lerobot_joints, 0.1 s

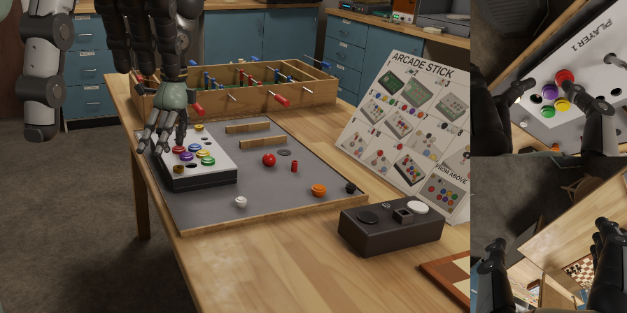R joints -39 139 48 111 -73 32 61, 493 -265 417, 0 0 -100, 0 100 0, 126, tips 0 -75 145, 23 74 147, 0 74 147, -23 74 147. L joints 77 76 -114 128 -58 -19 35, 307 325 92, -2 -9 -100, 17 98 -10, 37, tips 0 29 145, 23 -98 133, 0 -27 146, -23 -102 130. Torso joints 852. Base. Camera 655 -545 507, -20 88 -44, 97 23 2
{"right_j1.pos": -39.1, "right_j2.pos": 139.0, "right_j3.pos": 48.4, "right_j4.pos": 110.9, "right_j5.pos": -73.1, "right_j6.pos": 32.1, "right_j7.pos": 60.9, "right_grip.pos": 100, "right_thumb_x.pos": 0.0, "right_thumb_y.pos": -75.3, "right_thumb_z.pos": 145.1, "right_index_x.pos": 23.0, "right_index_y.pos": 73.6, "right_index_z.pos": 146.7, "right_middle_x.pos": 0.0, "right_middle_y.pos": 73.6, "right_middle_z.pos": 146.7, "right_ring_x.pos": -23.0, "right_ring_y.pos": 73.6, "right_ring_z.pos": 146.7, "left_j1.pos": 77.1, "left_j2.pos": 76.5, "left_j3.pos": -113.7, "left_j4.pos": 127.7, "left_j5.pos": -58.2, "left_j6.pos": -19.3, "left_j7.pos": 34.5, "left_grip.pos": 30, "left_thumb_x.pos": 0.0, "left_thumb_y.pos": 28.5, "left_thumb_z.pos": 144.8, "left_index_x.pos": 23.0, "left_index_y.pos": -98.3, "left_index_z.pos": 132.9, "left_middle_x.pos": 0.0, "left_middle_y.pos": -26.6, "left_middle_z.pos": 146.4, "left_ring_x.pos": -23.0, "left_ring_y.pos": -101.5, "left_ring_z.pos": 130.2, "t1.pos": 852.3, "forward.pos": 0.0, "left.pos": 0.0, "turn_left.pos": 0.0}

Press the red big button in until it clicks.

{"right_j1.pos": -39.2, "right_j2.pos": 139.0, "right_j3.pos": 48.4, "right_j4.pos": 110.9, "right_j5.pos": -73.1, "right_j6.pos": 32.2, "right_j7.pos": 60.9, "right_grip.pos": 100, "right_thumb_x.pos": 0.0, "right_thumb_y.pos": -75.3, "right_thumb_z.pos": 145.1, "right_index_x.pos": 23.0, "right_index_y.pos": 73.6, "right_index_z.pos": 146.8, "right_middle_x.pos": 0.0, "right_middle_y.pos": 73.6, "right_middle_z.pos": 146.8, "right_ring_x.pos": -23.0, "right_ring_y.pos": 73.6, "right_ring_z.pos": 146.8, "left_j1.pos": 76.3, "left_j2.pos": 76.2, "left_j3.pos": -114.0, "left_j4.pos": 126.9, "left_j5.pos": -57.1, "left_j6.pos": -19.6, "left_j7.pos": 33.7, "left_grip.pos": 30, "left_thumb_x.pos": 0.0, "left_thumb_y.pos": 28.2, "left_thumb_z.pos": 144.8, "left_index_x.pos": 23.0, "left_index_y.pos": -102.6, "left_index_z.pos": 128.8, "left_middle_x.pos": 0.0, "left_middle_y.pos": -26.5, "left_middle_z.pos": 146.3, "left_ring_x.pos": -23.0, "left_ring_y.pos": -102.5, "left_ring_z.pos": 129.8, "t1.pos": 852.3, "forward.pos": 0.1, "left.pos": -0.1, "turn_left.pos": 0.0}
